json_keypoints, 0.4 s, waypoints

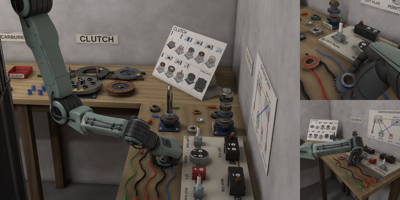R 526 -209 899, -3 42 -91, 100 9 1, 37, tips 20 17 149, 20 95 150, 8 52 79, -14 50 71. Base. Camera 312 -1552 1786, 11 90 -42, 99 -12 -1
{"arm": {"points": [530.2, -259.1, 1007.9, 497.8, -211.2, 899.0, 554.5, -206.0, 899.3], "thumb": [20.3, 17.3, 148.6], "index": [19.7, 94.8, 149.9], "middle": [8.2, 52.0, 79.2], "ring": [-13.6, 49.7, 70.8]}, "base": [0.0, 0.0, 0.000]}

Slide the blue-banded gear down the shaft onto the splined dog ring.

{"arm": {"points": [539.1, -222.6, 1065.0, 514.5, -173.9, 956.0, 556.7, -170.0, 956.5], "thumb": [21.5, 46.7, 142.7], "index": [23.3, 65.7, 143.9], "middle": [8.2, 53.0, 76.2], "ring": [-13.6, 50.7, 67.8]}, "base": [0.5, 0.0, 0.001]}
